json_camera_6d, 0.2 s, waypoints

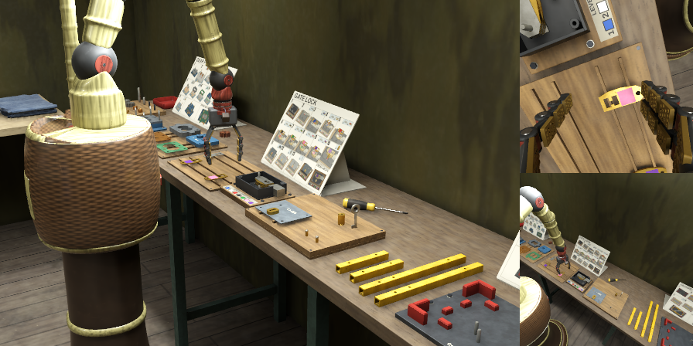R -124 -53 2317, 1 94 33, -97 9 -21, 93. Base. Camera 801, -1 -94 -33
{"arm": {"position": [-0.124, -0.053, 2.317], "rotation": [0.225, 0.316, -0.922, -0.974, 0.086, -0.208], "gripper": 0.093}, "base": [0.000, 0.000, 0.000]}

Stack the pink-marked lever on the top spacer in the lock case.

{"arm": {"position": [-0.150, -0.044, 2.339], "rotation": [0.446, 0.289, -0.847, -0.895, 0.150, -0.420], "gripper": 0.093}, "base": [0.000, 0.000, 0.000]}
